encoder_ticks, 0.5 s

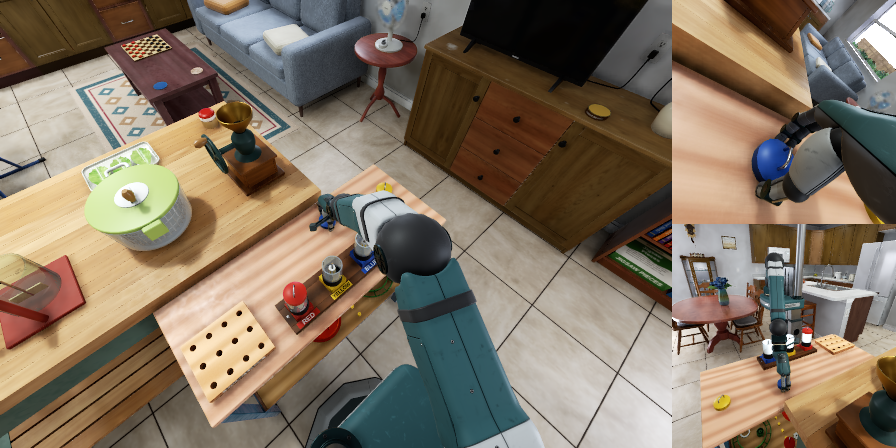R joints -68 64 75 3 0, 305 654 15, 1 1 -100, 37 93 2, 52, tips 15 9 124, 24 75 125, 6 75 125. Torso joints 726. Base. Head 50 57. Camera -15 227 805, 35 42 -84, 77 -64 0
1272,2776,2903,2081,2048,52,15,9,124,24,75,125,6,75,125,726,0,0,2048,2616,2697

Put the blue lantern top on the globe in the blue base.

1274,2728,2942,2089,2046,35,16,25,123,23,69,124,6,68,124,727,0,0,2048,2616,2697
